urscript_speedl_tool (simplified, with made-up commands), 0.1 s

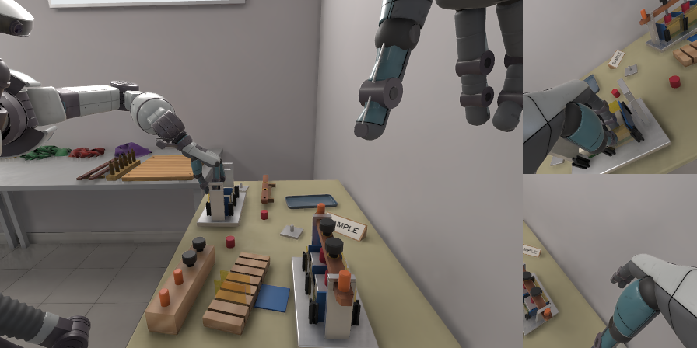R 153 31 247, 0 100 0, 93 0 37, 119, tips 21 -14 152, 30 130 154, 6 130 155. L -186 362 902, 5 100 0, -100 5 0, 0, tips 21 -49 153, 34 -67 155, 9 -69 154. Base. Camera 461, -1 32 95, 100 2 0

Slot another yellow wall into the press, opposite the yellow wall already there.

right: speedl(in_tool([0.000, 0.000, 0.000, 0.00, 0.00, 0.00]), a=5)
right: rq_move(0)
right: set_thumb([0.000, 0.000, 0.000])
right: set_index([0.000, 0.000, 0.000])
right: set_middle([0.000, 0.000, 0.000])
left: speedl(in_tool([0.000, 0.002, 0.028, 0.00, 0.00, 0.00]), a=5)
left: rq_move(255)
left: set_thumb([0.000, 0.000, 0.000])
left: set_index([0.000, 0.000, 0.000])
left: set_middle([0.000, 0.000, 0.000])
set_base([0.000, 0.000, 0.00])
